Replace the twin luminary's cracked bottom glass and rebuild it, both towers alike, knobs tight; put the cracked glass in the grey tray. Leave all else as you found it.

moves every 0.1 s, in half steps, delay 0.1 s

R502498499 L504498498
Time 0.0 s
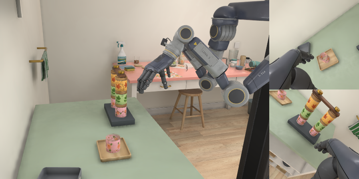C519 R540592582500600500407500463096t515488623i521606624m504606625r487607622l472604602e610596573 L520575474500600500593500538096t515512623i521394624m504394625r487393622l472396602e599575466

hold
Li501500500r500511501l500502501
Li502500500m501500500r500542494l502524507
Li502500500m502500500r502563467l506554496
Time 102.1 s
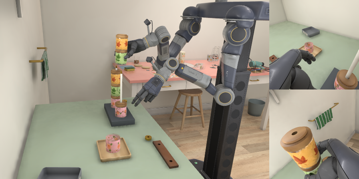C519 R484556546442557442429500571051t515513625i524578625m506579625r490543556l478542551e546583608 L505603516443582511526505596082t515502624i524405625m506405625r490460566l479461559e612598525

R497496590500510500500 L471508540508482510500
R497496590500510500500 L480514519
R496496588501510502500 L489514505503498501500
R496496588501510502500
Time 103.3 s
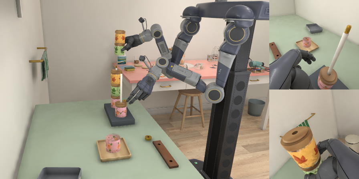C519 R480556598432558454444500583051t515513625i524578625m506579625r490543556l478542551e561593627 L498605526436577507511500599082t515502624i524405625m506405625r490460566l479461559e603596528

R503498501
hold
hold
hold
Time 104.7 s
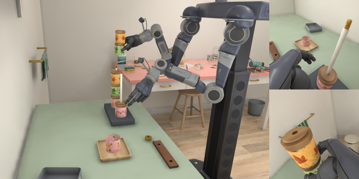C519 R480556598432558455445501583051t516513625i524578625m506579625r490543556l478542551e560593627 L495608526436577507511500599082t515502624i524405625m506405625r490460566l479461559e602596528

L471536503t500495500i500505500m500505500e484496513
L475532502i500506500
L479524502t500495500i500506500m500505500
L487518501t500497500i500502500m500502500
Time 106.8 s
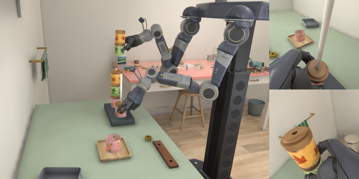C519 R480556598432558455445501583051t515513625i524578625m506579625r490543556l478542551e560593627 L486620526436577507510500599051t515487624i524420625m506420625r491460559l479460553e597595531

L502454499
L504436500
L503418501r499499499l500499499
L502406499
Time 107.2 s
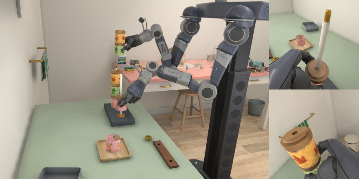C519 R480556598432558455445501583051t515513625i524578625m506579625r490543556l478542551e560593627 L486609526436577507510500599051t515487624i524420625m506420625r491459557l479459552e595595532

L502404499
L502404499r500499499
L502402499
L502402499
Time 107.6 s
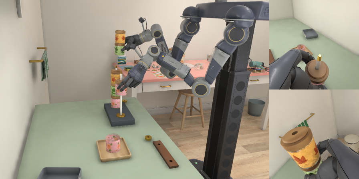C519 R480556598432558455445501583051t515513625i524578625m506579625r490543556l478542551e560593627 L486588526436577507510500599051t515487624i524420625m506420625r490458556l478458551e588592534

L503402501
L503404501
L502408499
L504416500
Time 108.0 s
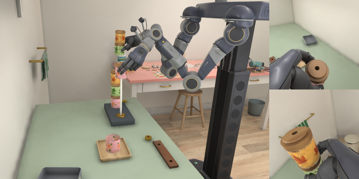C519 R480556598432558455445501583051t515513625i524578625m506579625r490543556l478542551e560593627 L486567527436577507510500599051t515487624i524420625m506420625r490458556l478458551e577585538

L512442508500502500500
L521470519
L536494539498504501500
L552514556499506503500
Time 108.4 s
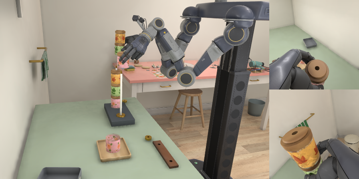C519 R480556598432558455445501583051t515513625i524578625m506579625r490543556l478542551e560593627 L488556529437577507511500599051t515487624i524420625m506420625r490458556l478458551e570580541

L559536564500508500500
L559552564500510500500
L547574550500510500500
L532592530502510499500
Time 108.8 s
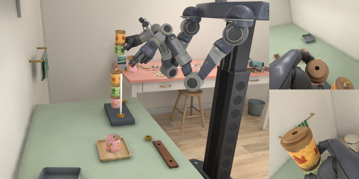C519 R480556599432558455445501583051t515513625i524578625m506579625r490543556l478542551e560593627 L501565544436576511518501598051t515487624i524421625m506420625r490458556l478458551e580586542

L520602518502508499500
L514606512500508500500
L513608510500508500500
L513606510500508500500
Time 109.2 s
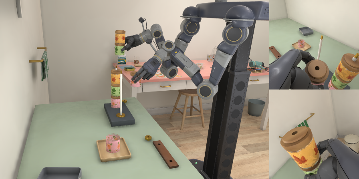C519 R480556598432558455445501583051t515513625i524578625m506579625r490543556l478542551e560593627 L505589548438577515524501597051t515487624i524420625m506420625r490458556l478458551e597595535

L513606510500510500500
L513604510500510500500
L512594508500506500500
L511580506500506500500
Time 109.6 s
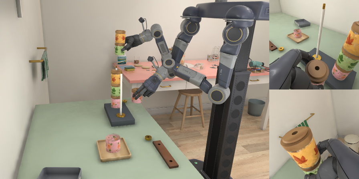C519 R480556598432558455445501583051t515513625i524578625m506579625r490543556l478542551e560593627 L507612551439577519531501595051t515487624i524421625m506420625r490458556l478458551e609598528

L508564503
L504550500
L502532499
L502518499
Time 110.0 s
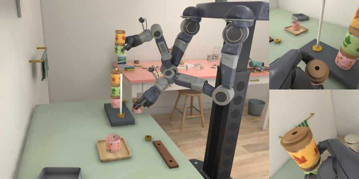C519 R480556598432558455445501583051t515513625i524578625m506579625r490543556l478542551e560593627 L508626551439577521533501595051t515487624i524421625m506420625r490458556l478458551e614598525

L502506499
hold
hold
L502500499500498500500t501491499i500505499m500505499
Lt499500500i500501500m500501500
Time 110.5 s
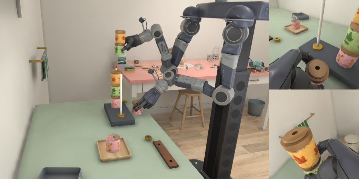C519 R480556598432558455445501583051t515513625i524578625m506579625r490543556l478542551e560593627 L508627551439577521533500595051t515487624i524420625m506420625r490458556l478458551e614598525

Lt500501500i500498500m500498500
L504498498500502500500i500499500m500499500
L510490498t500501500i500498500m500498500
L517480495t500503500i500497500m500497500
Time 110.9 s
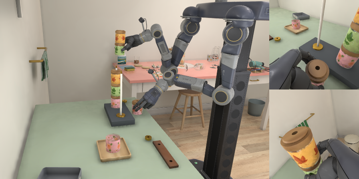C519 R480556598432558455445501583051t515513625i524578625m506579625r490543556l478542551e560593627 L508627551439577521532500595055t515489624i524419625m506418625r490458556l478458551e614598525

L528464490t500511500i500490500m500490500r500502503l501502502
L538454486t500504500i500496500m500496500r500502506l501503503
L538452482500498500500t500509500i500491500m500491500l500501505
L532456473500496500500l500501504
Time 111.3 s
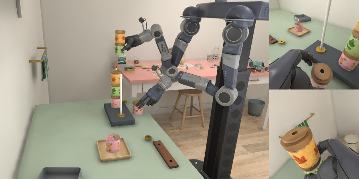C519 R480556598432558455445501583051t515513625i524578625m506579625r490543556l478542551e560593627 L513621549439577521533500595070t515496625i524411625m506411625r490460559l479460553e618598523

L514468455500490500500r500500502
L494480433500484500500r500500502l501501502
L482486414500480500500r500500502
L477488403501476502500r500500502l500500502
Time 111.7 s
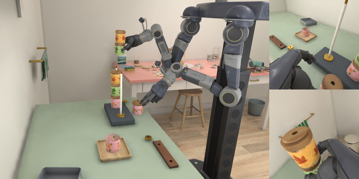C519 R480556598432558455445501583051t515513625i524578625m506579625r490543556l478542551e560593627 L516613539438577516526500597081t515502624i524406625m506405625r490460563l479462557e621598522

L477490399501474502500r500500502
L476490397498474501500
L475488398498476501500l500499501
L475488400500476500500
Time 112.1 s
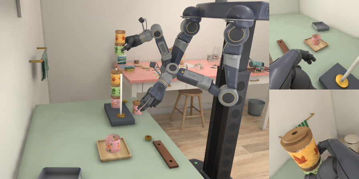C519 R480556598432558455445501583051t515513625i524578625m506579625r490543556l478542551e560593627 L510611517436577505507500600081t515502624i524405625m506405625r490460565l478462559e618598524

L477488399500474500500
L477488399500474500500
L475488400500474500500i500499500
L475488400498474501500
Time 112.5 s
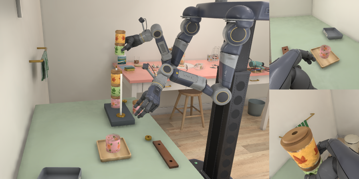C519 R480556598432558455445501583051t515513625i524578625m506579625r490543556l478542551e560593627 L505609494436577493488500599081t515502624i524405625m506405625r490460566l478461560e608597527

L475488400498476501500
L477490403500476500500
L475498419500480500500
L476508438498486501500
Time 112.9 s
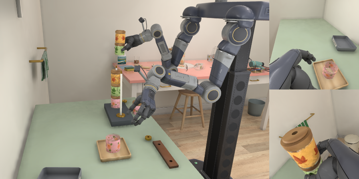C519 R480556598432558455445501583051t515513625i524578625m506579625r490543556l478542551e560593627 L499607471439577481470500595082t515502624i524405625m506405625r490460566l478461560e594594527

L481514465498492501500
L485514485
L493508494
hold
